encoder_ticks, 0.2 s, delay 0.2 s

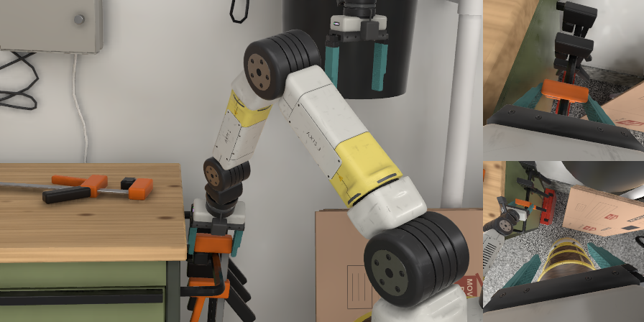R joints -22 10 -1 79 -9 94 21, 510 -58 1276, 0 0 -100, 0 -100 0, 110. L joints 5 41 3 102 3 8 -36, 732 143 880, 48 -16 -87, -44 -89 -8, 86. Camera -753 1002 1566, 82 -51 -27, -52 -85 3
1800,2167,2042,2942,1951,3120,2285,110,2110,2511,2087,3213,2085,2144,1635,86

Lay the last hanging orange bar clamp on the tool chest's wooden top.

1800,2166,2042,2943,1951,3119,2285,110,2097,2489,2079,3214,2086,2165,1643,76
